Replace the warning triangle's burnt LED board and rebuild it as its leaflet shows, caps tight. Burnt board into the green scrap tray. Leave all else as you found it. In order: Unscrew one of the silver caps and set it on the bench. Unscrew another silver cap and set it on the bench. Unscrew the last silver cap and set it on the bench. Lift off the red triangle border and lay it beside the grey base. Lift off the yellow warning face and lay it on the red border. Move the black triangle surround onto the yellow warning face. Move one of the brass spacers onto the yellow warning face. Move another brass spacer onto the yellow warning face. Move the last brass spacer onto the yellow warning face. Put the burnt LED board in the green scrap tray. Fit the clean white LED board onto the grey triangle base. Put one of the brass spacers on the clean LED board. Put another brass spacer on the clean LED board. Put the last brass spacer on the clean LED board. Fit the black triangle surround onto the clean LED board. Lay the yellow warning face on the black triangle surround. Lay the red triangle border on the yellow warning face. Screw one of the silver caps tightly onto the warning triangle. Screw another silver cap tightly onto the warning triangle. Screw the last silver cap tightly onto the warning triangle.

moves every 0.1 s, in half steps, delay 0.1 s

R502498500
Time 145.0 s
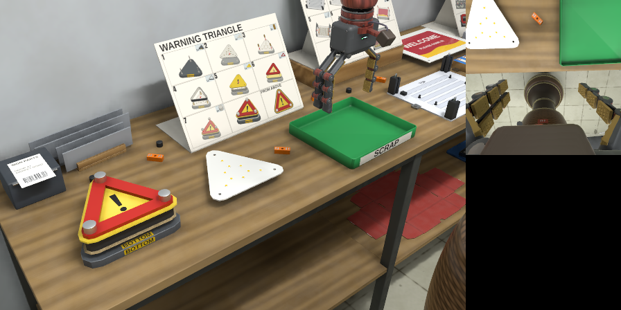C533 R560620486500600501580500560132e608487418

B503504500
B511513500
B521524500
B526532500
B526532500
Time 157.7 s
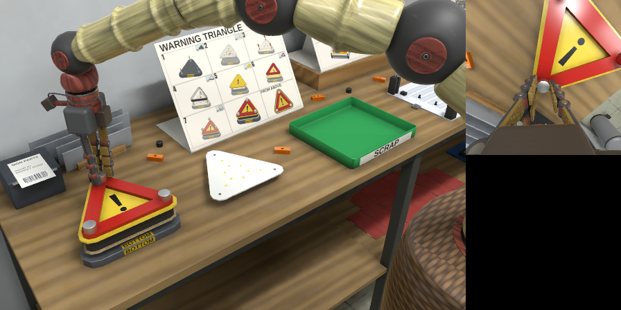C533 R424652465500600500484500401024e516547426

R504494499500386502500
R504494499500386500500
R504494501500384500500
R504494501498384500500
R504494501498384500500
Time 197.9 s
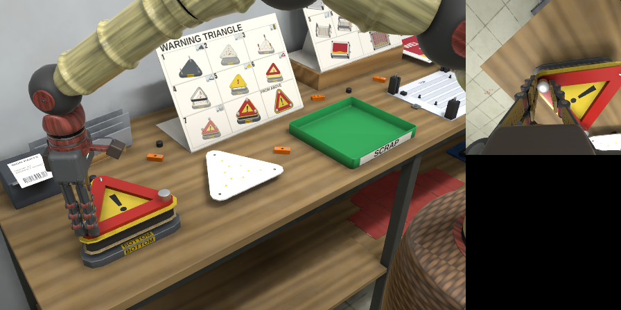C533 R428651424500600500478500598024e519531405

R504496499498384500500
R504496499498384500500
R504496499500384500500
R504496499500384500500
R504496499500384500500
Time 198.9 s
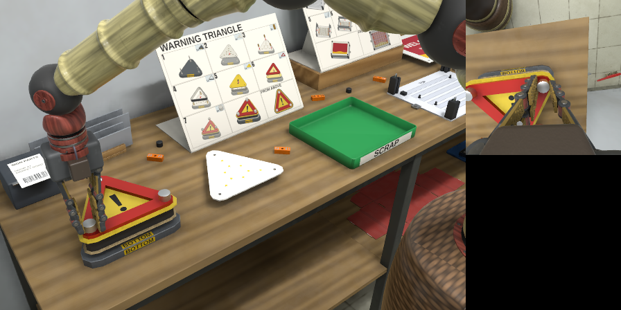C533 R428651424500600500426500433024e519531405

R502494500500430500500
R502494500500472500500
hold
hold
R504496499
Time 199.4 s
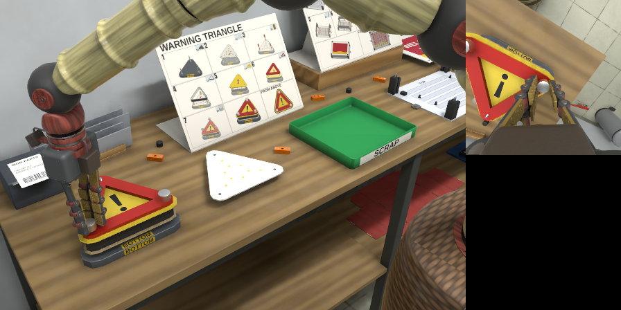C533 R428650424501600500460500408024e519531405

hold
R504488499500502502500
R502472502
R507462505500516500500
R512462512500538500500
R518474521500564500500
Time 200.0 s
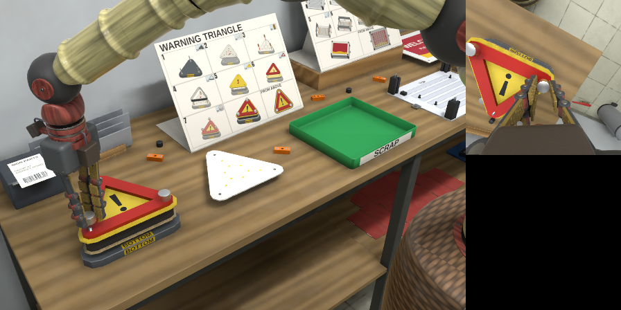C533 R429645425500600500448500414024e522527406

R521486529500586500500
R524496534500600498500
R524496536500604500500
R526496536502606500500
R526494534502606500500
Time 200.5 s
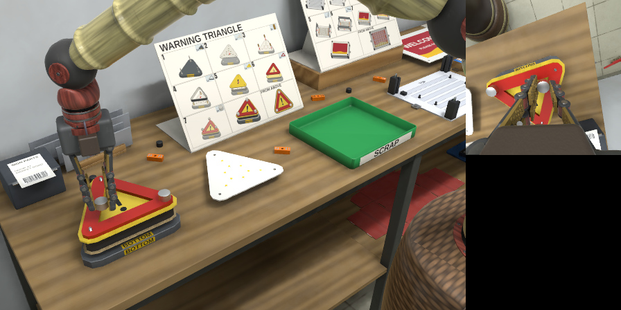C533 R434644434500600500401500485024e525525410

R524494534502606500500
R524496534500606500500
R526498534500606498500
R526496536500606498500
R524494536502606500500
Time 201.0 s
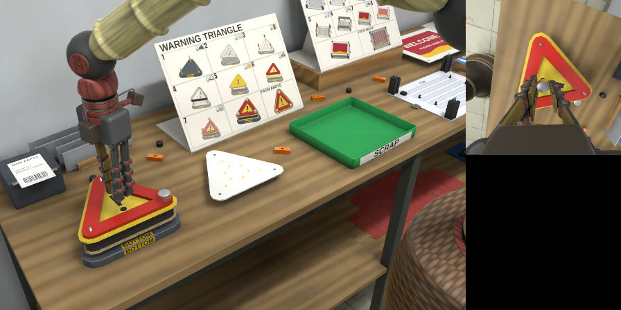C533 R440644443500600500431501572024e528523414

R526494536502606500500
R526496534502606500500
R524496534500606500500
R524496534500606500500
R526496534500606500500
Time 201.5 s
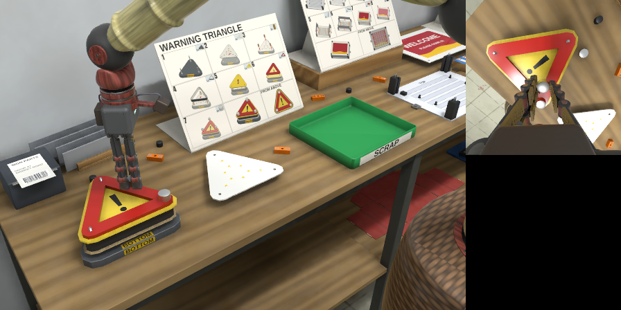C533 R446643451500600500510500599024e531521418

R526496536502606500500
R526496536502606500500
R526496534502606500500
R526496534500606500500
R524496534500606500500
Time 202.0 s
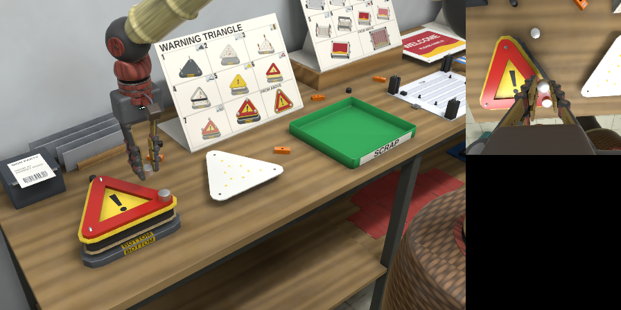C533 R453644461500600500592500540024e535520423

R524496536500606500500
R524506532502596500500
R518520525502580500500
R515550518500556500500
R508580509500528500500
